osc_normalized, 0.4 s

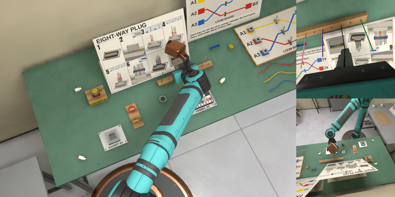R 604 -252 127, 70 18 -70, -25 97 -1, 1. Camera -30 -27 1392, 37 -5 -93, -14 -99 0

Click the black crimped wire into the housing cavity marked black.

[-0.121, -0.099, 0.195, -0.001, 0.026, 0.000, 1.00]
